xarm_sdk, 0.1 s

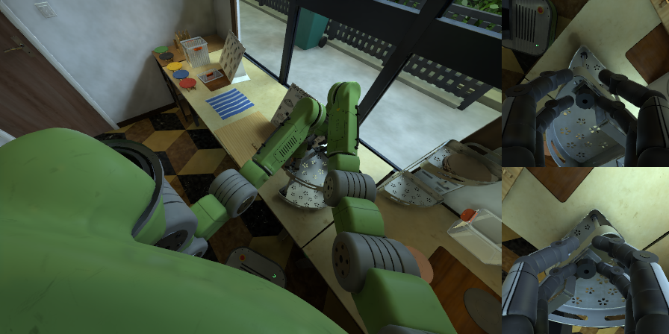R 652 -18 319, 0 1 -100, 31 -95 0, 14, tips 18 -14 147, 18 15 146, -18 20 147, -18 -19 147. L 512 56 322, -1 0 -100, 96 26 -1, 28, tips 18 22 146, 18 -22 146, -18 -22 146, -18 22 146. Base. Camera 97 32 901, 47 24 -85, 45 -89 0
right.set_servo_cartesian([652.2, -18.3, 319.4, -179.8, -0.3, 17.8])
right.set_gripper_position(93)
right.move_thumb(18.4, -14.3, 146.5)
right.move_index(18.4, 15.4, 146.3)
right.move_middle(-18.4, 20.4, 146.6)
right.move_ring(-18.4, -18.5, 146.8)
left.set_servo_cartesian([511.6, 55.9, 321.9, -179.5, 0.0, 105.3])
left.set_gripper_position(187)
left.move_thumb(18.4, 22.2, 146.2)
left.move_index(18.4, -21.6, 146.1)
left.move_middle(-18.4, -21.9, 145.6)
left.move_ring(-18.4, 22.1, 145.7)
base.move(0.0, 0.0, 0.0)

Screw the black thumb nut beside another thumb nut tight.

right.set_servo_cartesian([652.7, -25.0, 319.4, -179.8, -0.2, -3.5])
right.set_gripper_position(0)
right.move_thumb(18.4, -5.8, 142.5)
right.move_index(18.4, 3.5, 140.7)
right.move_middle(-18.4, 2.7, 140.6)
right.move_ring(-18.4, -0.4, 140.4)
left.set_servo_cartesian([505.5, 53.0, 321.0, -179.8, -0.1, 127.3])
left.set_gripper_position(194)
left.move_thumb(18.4, 22.2, 146.1)
left.move_index(18.4, -22.3, 146.1)
left.move_middle(-18.4, -22.4, 146.6)
left.move_ring(-18.4, 22.5, 146.7)
base.move(0.1, 0.2, 0.0)
